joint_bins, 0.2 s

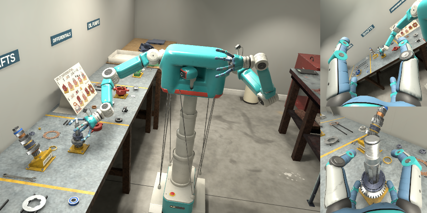R joints 27 63 -47 81 -3 -59 -124, 545 -623 121, 62 -65 -43, -72 -26 -64, 101, tips 0 -58 123, 57 0 123, 0 57 123, -57 0 123. L joints 54 41 -3 108 -66 71 -104, 417 116 566, 2 -99 -14, -99 -4 12, 126, tips 0 73 123, 73 0 123, 0 -73 123, -73 0 123. Torso joints 559. Base. Camera 1821 -7 957, -90 -10 -43, -14 99 6

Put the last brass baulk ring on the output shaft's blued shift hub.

120 138 130 160 129 107 131 185 128 133 128 123 128 128 128 125 128 133 128 128 128 128 128 128 128 128 128 255 128 128 128 128 128 128 128 128 128 128 128 128 128 128 128 128
